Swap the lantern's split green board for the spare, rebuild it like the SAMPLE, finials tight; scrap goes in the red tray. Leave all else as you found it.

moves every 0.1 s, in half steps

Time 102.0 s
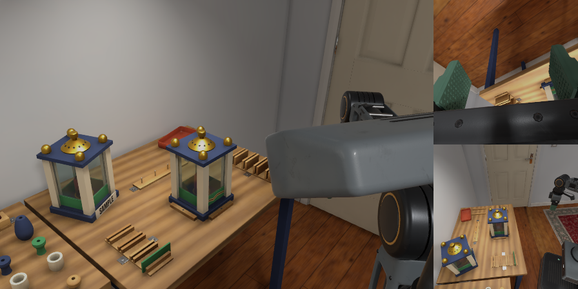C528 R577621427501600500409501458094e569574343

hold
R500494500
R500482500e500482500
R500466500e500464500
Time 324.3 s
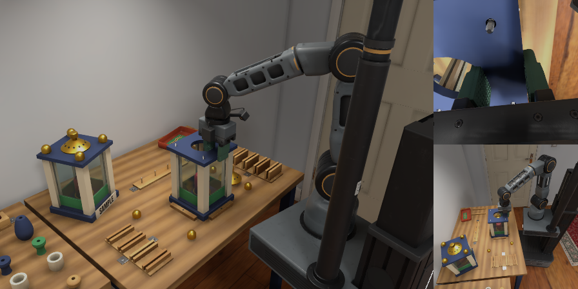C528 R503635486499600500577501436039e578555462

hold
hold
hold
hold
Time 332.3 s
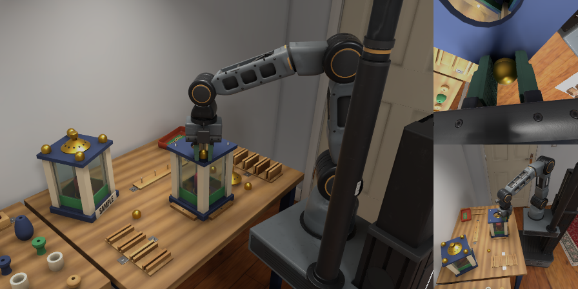C528 R494630475500600500600500492025e574555462

R502500504501622498500
R503500502499622497500
R503500502498622499500
R503502502498622499500
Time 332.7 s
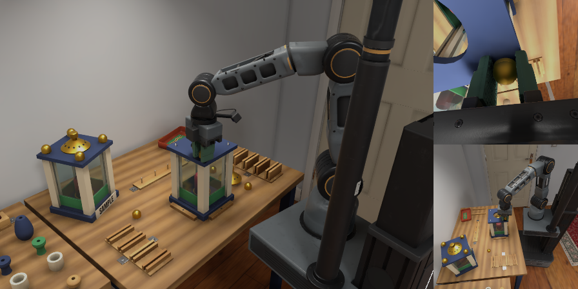C528 R493630475499600500557501418025e574555462

R503502502499622497500
R503502502499622497500
R504502500498622499500
R504500500498622499500
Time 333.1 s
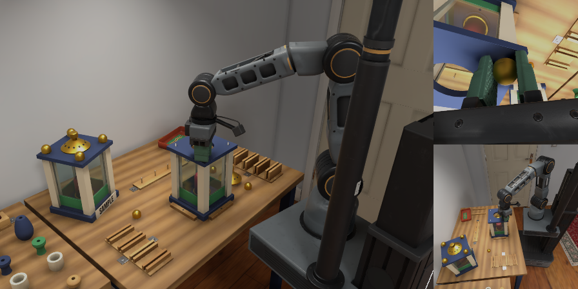C528 R493631476499600501471501404025e574555462

R503500499497622498500
R503500499497620498500
R503500499498620499500
R503500499498622499500
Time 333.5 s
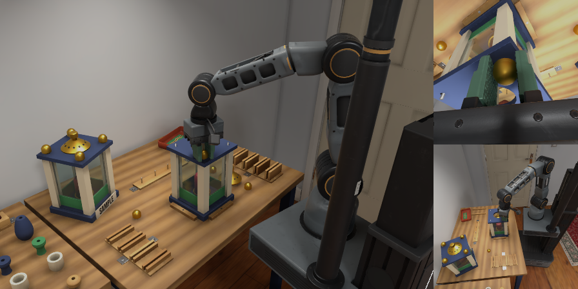C528 R494631476500600500407500463025e573555462

R501500498498622499500
R501500498500622500500
R501500498500622500500
R499500497498622499500
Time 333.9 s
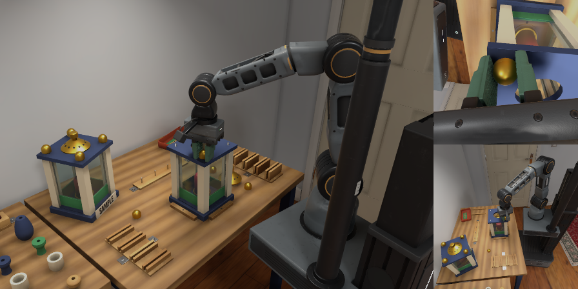C528 R494631476500600500413500549025e574555462

R499500497498620499500
R498500499498620499500
R498500499500612500500
R498500499500572500500
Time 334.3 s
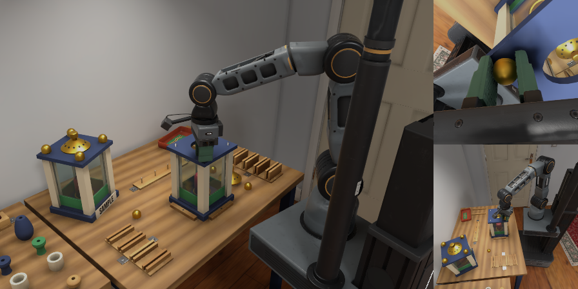C528 R494631475500600500481500598025e574555462

hold
R497500501500504500500
hold
R497500501500500500510
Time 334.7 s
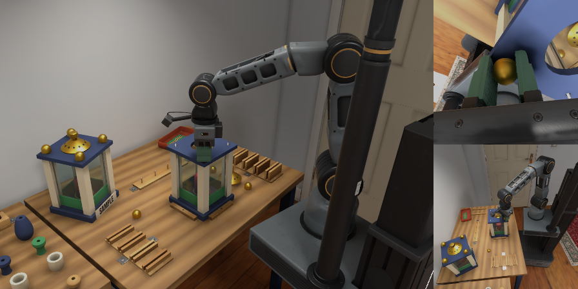C528 R494631475500600500494500600025e574555462

R500500500500500500508
hold
R500500500
R500500500500490500500
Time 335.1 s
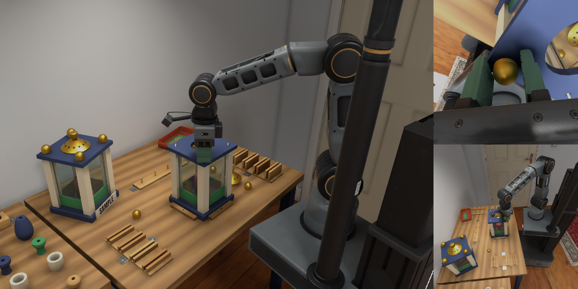C528 R494631475500600500493500600035e574555462

R499500502500450500500
R500500500500406500500
R500500500500384500500
R500500500500378500500
